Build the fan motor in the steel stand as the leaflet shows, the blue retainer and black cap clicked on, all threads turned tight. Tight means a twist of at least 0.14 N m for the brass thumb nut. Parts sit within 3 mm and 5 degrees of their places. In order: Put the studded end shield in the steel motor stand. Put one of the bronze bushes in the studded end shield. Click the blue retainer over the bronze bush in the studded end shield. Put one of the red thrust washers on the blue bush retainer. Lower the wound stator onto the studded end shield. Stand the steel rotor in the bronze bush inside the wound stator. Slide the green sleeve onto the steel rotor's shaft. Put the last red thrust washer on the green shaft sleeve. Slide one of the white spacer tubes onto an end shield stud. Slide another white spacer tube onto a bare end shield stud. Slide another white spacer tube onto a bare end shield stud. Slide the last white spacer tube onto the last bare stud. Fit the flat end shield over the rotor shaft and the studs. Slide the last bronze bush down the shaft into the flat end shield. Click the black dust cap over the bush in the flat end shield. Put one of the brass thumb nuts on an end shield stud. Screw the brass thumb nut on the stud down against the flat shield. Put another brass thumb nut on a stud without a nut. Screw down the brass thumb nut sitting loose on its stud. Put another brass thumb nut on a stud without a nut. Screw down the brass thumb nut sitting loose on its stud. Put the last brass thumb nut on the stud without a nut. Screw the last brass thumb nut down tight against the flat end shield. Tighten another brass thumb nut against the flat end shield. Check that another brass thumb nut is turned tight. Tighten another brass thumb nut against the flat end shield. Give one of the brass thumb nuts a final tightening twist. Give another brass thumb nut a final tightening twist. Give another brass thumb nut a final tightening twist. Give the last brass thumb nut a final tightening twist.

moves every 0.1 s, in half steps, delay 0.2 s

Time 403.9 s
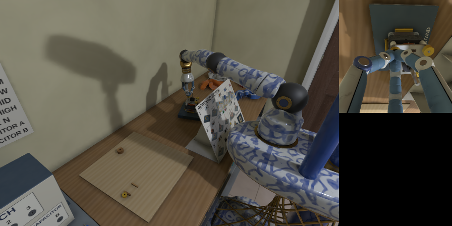C532 R532639535511599491574486434000t500491648i506501647m494503647e556565466

R500498500486388509500
R500500500486388509500
R500502500486388509500e500502500
R500500500487386509500
R500500500487388509500t500506497i493498496m506497497
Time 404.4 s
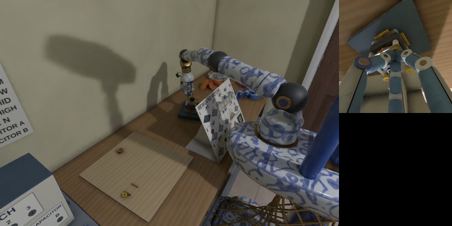C532 R532639535512599491597490522000t500491648i506501648m494503647e558564467

R500500498486388509500
R500500500486388509500t500505497
R500498500486390509500i493498496
R502498500486388509500m505496496
R502500500487388509500
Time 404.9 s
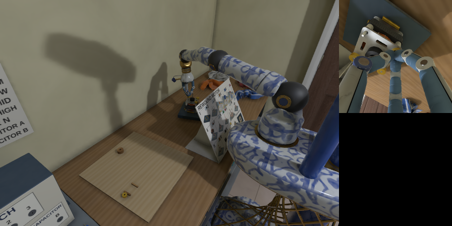C532 R532639535512599491515507599000t500491648i506502647m494504648e558563467

R500500500487388509500i494498497
R500500500486388509500i494499497
R500500500486388509500
R500500498486388509500
R500500498486388509500t500504497
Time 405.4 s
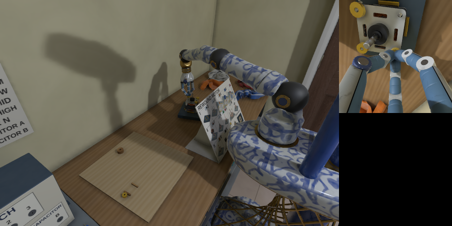C532 R532639535511599491420514558000t500491647i506502647m494503647e560562468

R500498500487388509500
R500500500487388509500m505497497
R500500500487388509500m504497497e500504502
R500500500486388509500i495499497
R500498500486386509500
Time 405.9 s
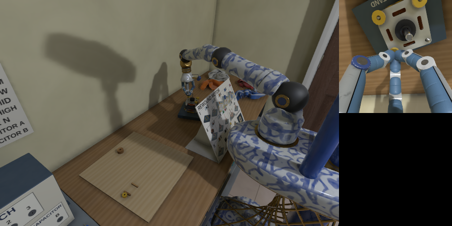C532 R532639535511599491411506454000t500491647i506502647m494503647e563561469

R502500500487388509500
R500500500487388509500t500504498
R500502500488396507500
R500510500493438504500
R500518500500488502500
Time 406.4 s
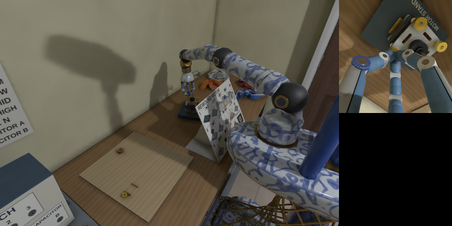C532 R532639535512599491490492401000t500491647i506502646m494503646e564561470

R500516498505546497500
R500514498510592492500t500506498i492496496m507495496
R500514498513610491500i491496496
R500514498513614491500m507494497
R500514498511616490500t500507497
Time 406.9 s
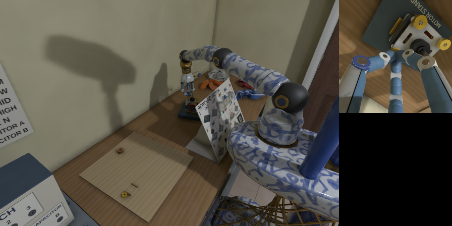C532 R532640535511599492472496404000t500492646i506502646m495504646e564561470

R500514498511616490500m508495497
R501514496513614491500m508495496
R503514497513614491500
R502514499513616491500t500508497i490497496
R500514500513616491500
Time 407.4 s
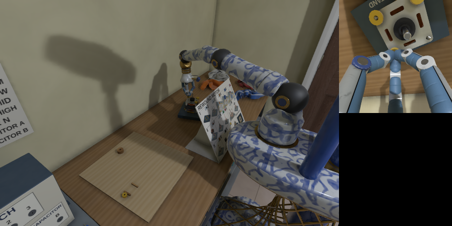C532 R532640535512599492402510480000t500491647i507501646m495503646e562562469

R500514500513616491500
R502514500513614491500m508496496
R502514499513616491500t500509496
R502514499513616491500
R502514500513614491500
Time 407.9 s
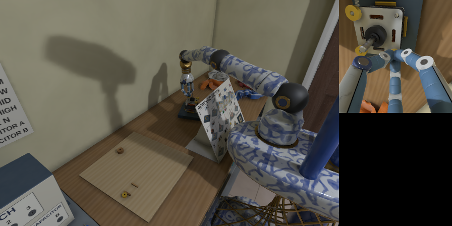C532 R532640535511599492439513578000t500491648i506500646m495503646e561563468

R504514501513616489500e489516495
R504514499513616489500t500505497i494499498m505497498e488514497
R504514499513616491500i494500498e491510496
R504514501513616491500m505497497
R504514501513616489500
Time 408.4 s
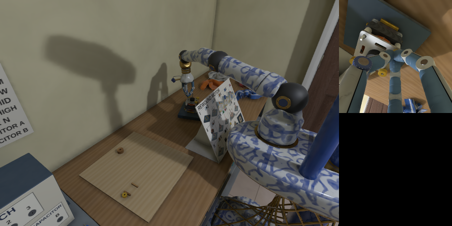C532 R532640535511599492542503591000t500491648i506500646m494503647e558564467

R504514501513616489500t500506497
R504514499513614491500t500507496i493501497m507497496
R504514499513614491500t500509496i491500497m508496496
R502512499513614489500i491500497
R502512499513616489500m508496496
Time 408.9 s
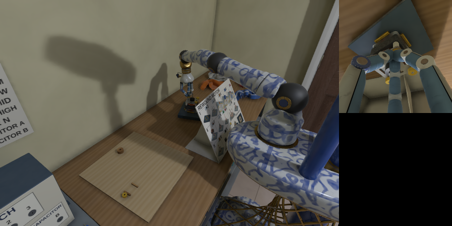C532 R532640535511599492599490505000t500490647i506499645m495502646e557566467

R502514499513608491500i490499497
R502514499508566494500t500509496m508496496
R504514499501526496500i489498496
Ri490498496
hold
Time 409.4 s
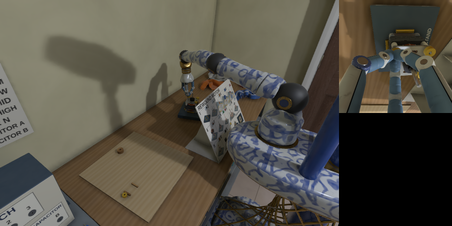C532 R532640535511599492569487429000t500490648i506499646m495502646e556566466

R502512499
R502504499
R503494497498494500500
R503494497493454502500
R500496498490410508500i490497495
R500498502487390509500
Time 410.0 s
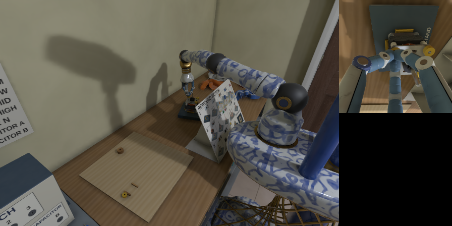C532 R532640535512599491570486430000t500491648i506501647m495503647e556566466

R500498502486388509500
R500500500486390509500
R500500500487386509500e496496499
R500500500487386509500
R500500498486388509500t500506497i493498497m506497497
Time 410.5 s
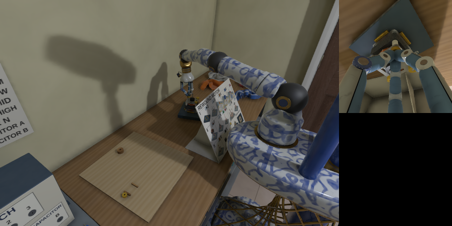C532 R532639535512599491597491521000t500491647i506501647m495503647e558565467

R502500500486388509500i493499497m505497497
R500500500486386509500
R500498500486388509500
R500498500486390509500t500505498
R500500498485388511500
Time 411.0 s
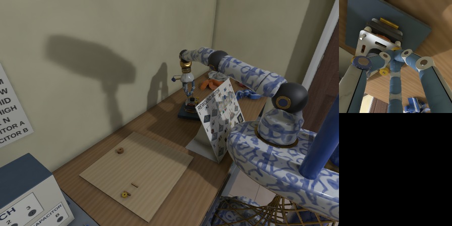C532 R532639535512599492525505597000t500491647i506502647m494504647e559564467

R500500498485386511500t500505497i494499497
R500500500487388509500m505496497
R500500500487388509500
R500500500486388509500
R500500500486390509500
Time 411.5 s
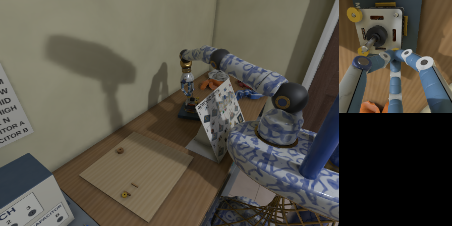C532 R532639535511599492426514566000t500491647i506502647m494503647e561562468

R500500500487390509500
R500498500487386509500e499496498
R500498500487386509500t500504498m504497497
R498500500487388509500i495499497
R500500500487390509500
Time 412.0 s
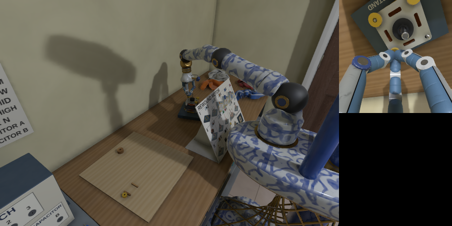C532 R533639535511599491407507464000t500491647i506502647m494503647e562561469

R500500500486386509500
R500500500486388507500
R500502500488396507500
R500510500492434506500
R500518500500488502500
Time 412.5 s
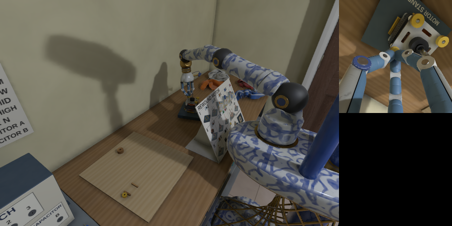C532 R532639535512599491488492401000t500491647i506502647m494503647e564562470

R500516498505546497500t500506497i492497497m506496497
R502514499510592492500t500507496i490496495m507495496
R502514499513610491500
R502514499513616489500t500508496i490496495
R502514499513616489500m508496497
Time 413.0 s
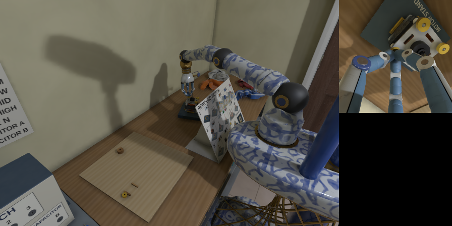C532 R532640535511599492482494402000t500490647i506501647m495503646e564562470

R502514499513614491500t500509496i490497496
R502514499513614491500
R503514497511616490500t500510496
R502514499511616490500m508496496
R502514500513616491500
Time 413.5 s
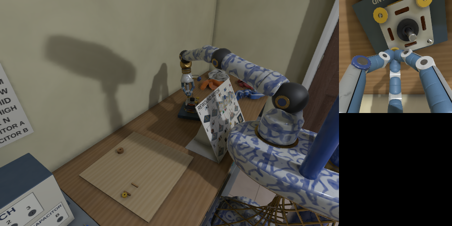C532 R532640535511599492405508470000t500491647i506500646m495502646e562562469

R500514500513616489500
R500514498513618489500
R502516500513616491500
R502514500513614491500e489512493
R502514500513616489500
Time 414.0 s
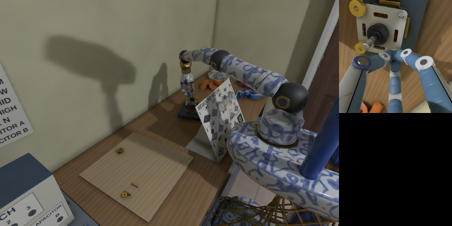C532 R532640535512599492431514571000t500491648i506500646m495502646e561563469

R502516500515616489500t500507497i493499498m506498498
R504514501514614491500t500506497i494500498m505498498
R504514499513614491500
R504516499513616491500t500506497i494501498
R504514501513616491500t500506497m505498497
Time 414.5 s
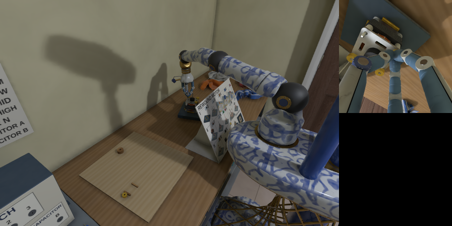C532 R532640535511599492532504595000t500490648i506500646m494502647e558564467

R504514501513616489500
R504514499513614489500t500508496i491499497m508496496
R504514499513614491500m508496496
R504514499513616491500t500509496
R502514499513616489500
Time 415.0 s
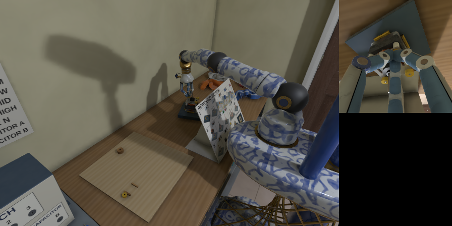C532 R532640535511599492598490516000t500490648i506499646m495503647e557565466

R503514497511608490500
R503514497506568493500t500510496i490499496m508496496
hold
R502514499
hold
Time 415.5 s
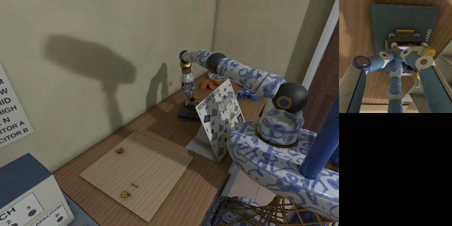C532 R532640535511599492570486430000t500490648i506499646m496502646e556566466

Ri490498496
R502512499
R502504499
R503494497498494500500
R503494497493454502500
R502496499490412508500e498496500
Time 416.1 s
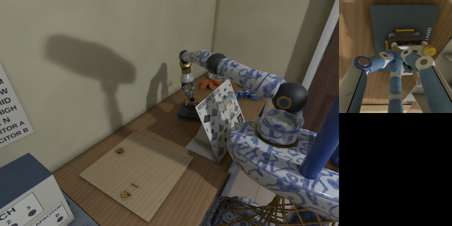C532 R532640535512599492569486429000t500491648i506500647m495503647e557566466

R501498502487394509500t500508496
R500498500486388509500
R500500500486388509500
R500500500486388509500
R500500500487388509500
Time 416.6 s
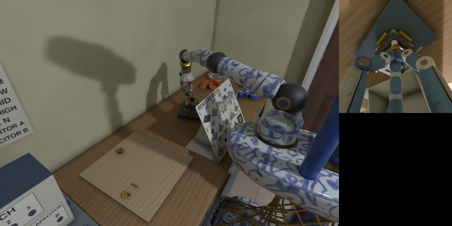C532 R532639535512599491599488500000t500492648i506501647m495504647e557565466

R500500500487388509500t500506497i493498497m506496497
R500500500486388509500t500505497m505496497
R500500500486388509500i493499497
R500500500486388509500
R500500498486388509500e500498500
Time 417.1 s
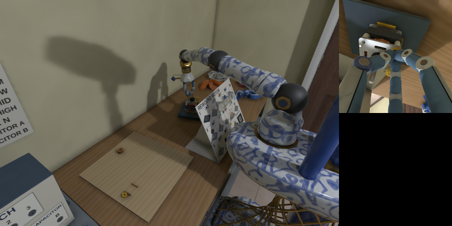C532 R532639535512599492555500583000t500491648i506502647m494504648e559564467

R500500500486388509500
R500500500486388509500t500505497m505496496
R502500500486388509500
R500500500486386509500i494498497
R499500498486388509500m505497497
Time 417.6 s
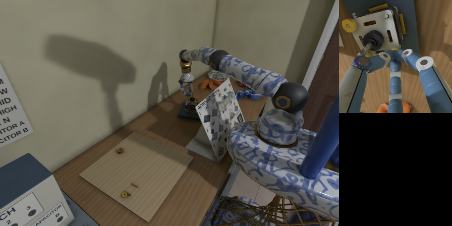C532 R532639535512599491443514581000t500491648i506502647m494504647e560563468

R500500498487388509500
R500500500487388511500m504497497
R500498500486390509500t500505497
R500500500486388507500i495499497
R500500500487388509500
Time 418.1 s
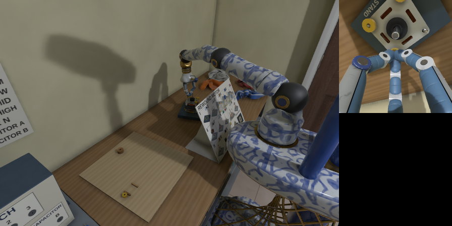C532 R532639535511599492401511495000t500491647i506502647m494503647e562561469

R500500500487388509500
R500498500486388509500t500504498
R500500500486388509500
R500502500487396509500
R500510500493436504500
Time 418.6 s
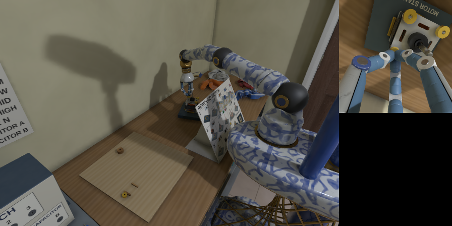C532 R532639535512599491468495405000t500491647i506502647m494503646e564561470

R500518500500486502500
R500516498505546497500
R500516498510592492500t500506497i492497495m507494496e487508493
R500516498511610490500i491496495
R500514498513614491500m507494496
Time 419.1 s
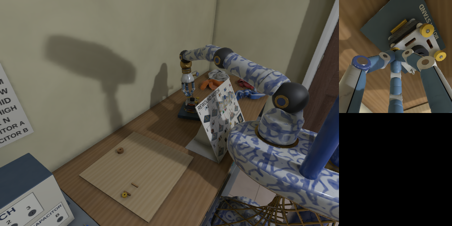C532 R532640535511599492510491401000t500492646i507502647m494504646e565562471

R502514499513616491500t500507497
R503514497513616491500m507495497
R503514497511618490500t500508497i490497496
R503514497511616490500m508495497
R500514498513616491500t500508497i490497496
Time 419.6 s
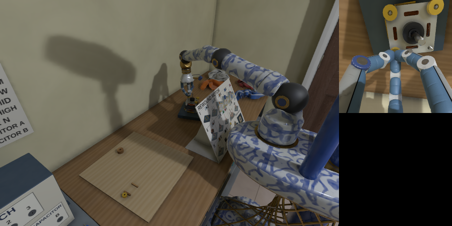C532 R532640535511599493414506450000t500491647i506501646m495503646e562562469

R500514498513614491500
R502514499513616491500
R502514499513616491500t500509496
R502516499513616491500
R502516500513616491500
